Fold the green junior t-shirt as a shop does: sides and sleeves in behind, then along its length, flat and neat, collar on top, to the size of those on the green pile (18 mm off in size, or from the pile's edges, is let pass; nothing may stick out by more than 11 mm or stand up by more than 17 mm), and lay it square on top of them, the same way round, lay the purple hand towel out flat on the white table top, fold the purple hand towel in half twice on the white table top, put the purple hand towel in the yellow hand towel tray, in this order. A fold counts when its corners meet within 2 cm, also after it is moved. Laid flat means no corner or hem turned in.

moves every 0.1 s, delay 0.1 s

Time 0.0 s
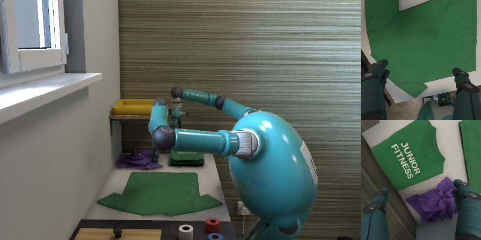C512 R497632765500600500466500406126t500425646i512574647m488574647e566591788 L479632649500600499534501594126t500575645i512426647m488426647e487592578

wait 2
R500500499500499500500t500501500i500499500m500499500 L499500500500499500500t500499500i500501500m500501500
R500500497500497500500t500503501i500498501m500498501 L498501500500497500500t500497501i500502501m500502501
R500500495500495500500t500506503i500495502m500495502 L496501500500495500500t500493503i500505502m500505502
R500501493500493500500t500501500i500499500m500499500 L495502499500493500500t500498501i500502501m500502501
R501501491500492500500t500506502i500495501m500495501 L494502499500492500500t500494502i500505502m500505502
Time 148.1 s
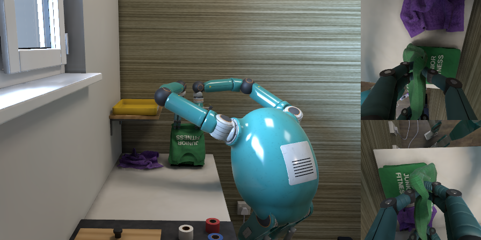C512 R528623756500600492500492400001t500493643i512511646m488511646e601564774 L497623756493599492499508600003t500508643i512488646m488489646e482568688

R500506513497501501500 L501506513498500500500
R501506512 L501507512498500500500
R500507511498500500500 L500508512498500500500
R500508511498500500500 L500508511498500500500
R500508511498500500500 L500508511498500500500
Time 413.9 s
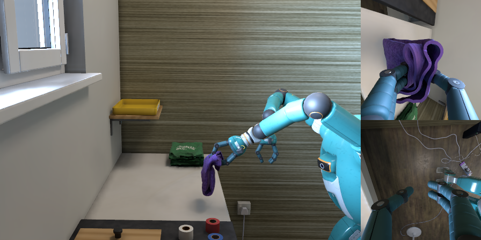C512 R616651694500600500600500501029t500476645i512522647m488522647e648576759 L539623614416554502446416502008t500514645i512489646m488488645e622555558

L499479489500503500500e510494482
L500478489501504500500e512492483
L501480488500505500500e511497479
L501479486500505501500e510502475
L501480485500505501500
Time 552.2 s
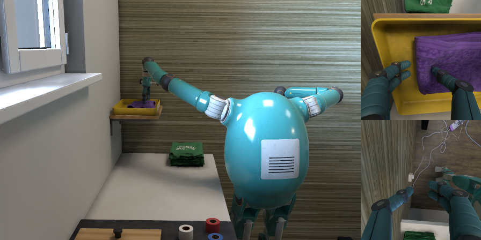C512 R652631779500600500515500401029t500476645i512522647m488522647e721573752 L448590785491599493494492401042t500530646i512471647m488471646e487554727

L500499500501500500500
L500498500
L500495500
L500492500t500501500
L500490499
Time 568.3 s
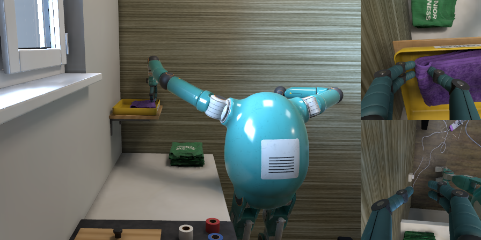C512 R652631779500600500515500401029t500476645i512522647m488522647e721573752 L459588790497600499490498401024t500522645i512481646m488481646e486551723

L499489499t500503500i500495501m500495501
L500487499t500504500i500495500m500495500
L499487498501500501500
L499489497502501501500t500503500i500496500m500496500
L497490494503501501500t500505500i500495500m500495500
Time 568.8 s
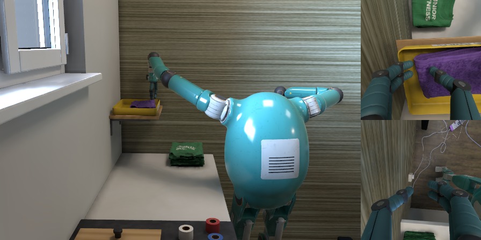C512 R652631779500600500515500401029t500476645i512522647m488522647e721573752 L459582789495600499490499401033t500526646i512476647m488476647e487549724

L496491490503501500500t500504500i500496500m500496500
L496492485504501500500t500507500i500493500m500493500
L496493481504501500500t500503500i500496500m500496500
L495494477504501500500t500508500i500492500m500492500
L495495476504501499500t500503500i500497500m500496500
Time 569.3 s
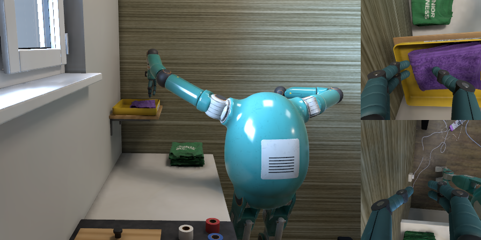C512 R652631779500600500515500401029t500476645i512522647m488522647e721573752 L457577783494600506488505401047t500532646i512469647m488469647e481548713

L495496476504501499500t500509500i500491500m500491500
L494498476504502500500t500503500i500497500m500497500
L495499477503502500500t500509500i500491500m500491500
L495499478503501499500t500503500i500496500m500497500
L496500480504501499500t500508500i500492500m500492500
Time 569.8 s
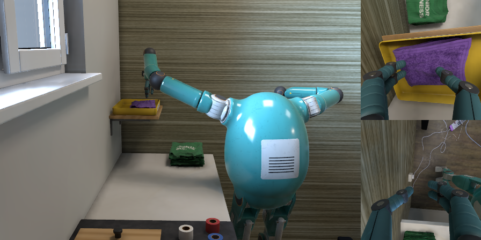C512 R652631779500600500515500401029t500476645i512522647m488522647e722573752 L454576769495599514485513402065t500542646i512460647m488460647e473549693

L496500480504501499500t500503500i500496500m500497500
L496500479503501499500t500507500i500493500m500493500
L496500480503502499500t500504500i500496500m500496500
L496500480503502499500t500506500i500494500m500494500
L496500480503501499500
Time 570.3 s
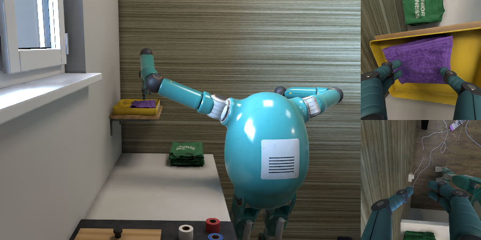C512 R652631779500600500515500401029t500476645i512522647m488522647e722573752 L452576759497598520483520403079t500548646i512452647m488453647e471551682

L496500479503501499500t500505500i500495500m500495500
L496500479503501500500
L497500481503501500500t500504500i500496500m500495500
L497500483503501499500m500497500
L497500485502501499500t500504500i500496500m500496500
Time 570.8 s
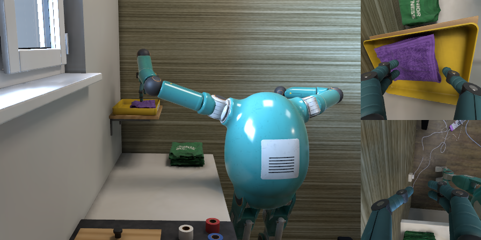C512 R652631779500600500515500401029t500476645i512522647m488522647e722573752 L450576747498596527481526405092t500555646i512446647m488446647e471553666

L498500487502501500500
L499500490m500497500
L499500492501501499500t500502500i500498500
L499500495
L499500497
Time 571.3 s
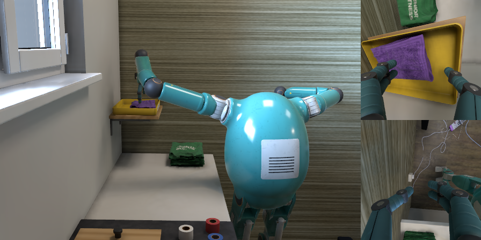C512 R652631779500600500515500401029t500476645i512522647m488522647e721573752 L449576741499595530480529407099t500558646i512443647m488443647e472554661

hold
hold
hold
L500500499
L500500497501500500500
L500500493
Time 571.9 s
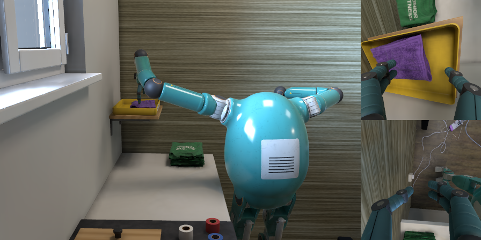C512 R652631779500600500515500401029t500476645i512522647m488522647e721573752 L449576740500595530480529407100t500559646i512442647m488442647e472554660

L499500489
L499500486
L500500483501501499500e501506488
L500501480
L499501478501501499500
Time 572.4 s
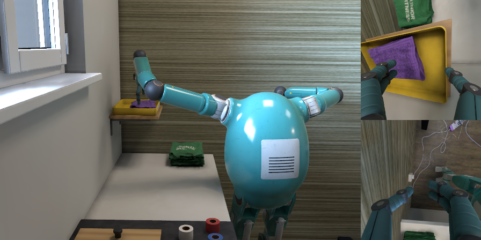C512 R652631779500600500515500401029t500476645i512522647m488522647e721573752 L449575733501595532479531407100t500559646i512442647m488442647e473556655

L499501477
L500501478500501499500
L500501478501501499500
L500501478501501499500
L499501478501501499500
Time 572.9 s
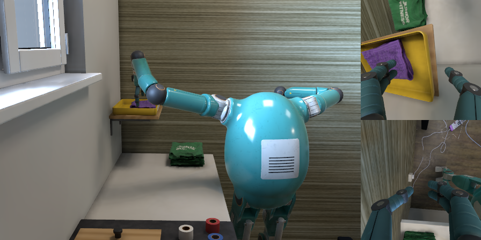C512 R652631779500600500515500401029t500476645i512522647m488522647e721573752 L449576721502594533478533408100t500559646i512442647m488442647e476559645

L499501479
L500502480500501499500
L500504480501501498500
L500507480501501498500e510502483
L501509480501501499500e510503483
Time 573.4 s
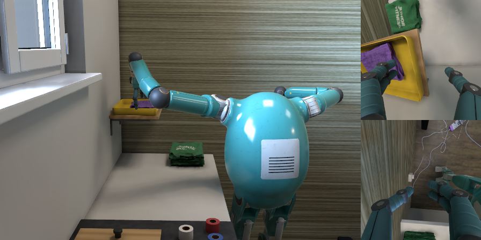C512 R652631779500600500515500401029t500476645i512522647m488522647e721573752 L449578709505594535478535409100t500559646i512442647m488442647e480561636

L501511480501501499500
L501513481501501499500
L501513484500501499500
L501512486500501499500e506511490
L501509488501501499500e496528499
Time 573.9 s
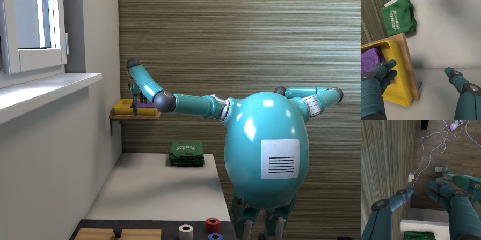C512 R652631779500600500515500401029t500476645i512522647m488522647e721573752 L450585699508593536476537410100t500559646i512442647m488442647e486566626

L500506492e488541511
L499504496500500499500e487536516
L500502498e490524515
Le494512509
hold
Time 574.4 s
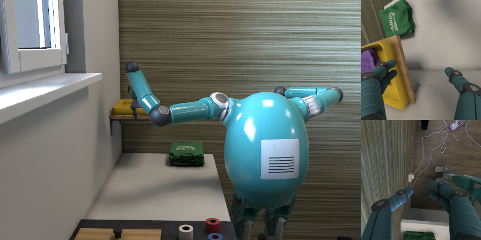C512 R652631779500600500515500401029t500476645i512522647m488522647e721572752 L450586696509593537476538411100t500559646i512442647m488442647e481582632

hold
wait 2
B499500500
B490500500
B475500500
B461500500
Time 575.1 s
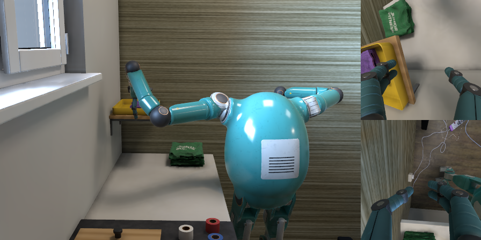C512 R652631779500600499515499401029t500476645i512522647m488522647e722573750 L450586696509593536476537410100t500559646i512442647m488442647e481582631

B456500500
B461500500
B476500500
hold
hold
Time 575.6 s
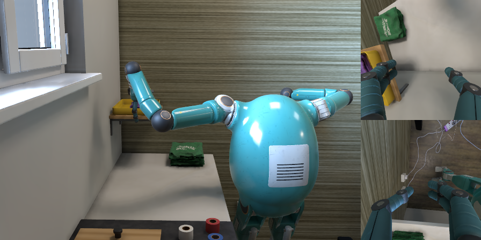C512 R656630757500600500515500401029t500476645i512522647m488522647e725572731 L454586674509592537476538411100t500559646i512442647m488442647e484582611

hold
hold
hold
hold
hold
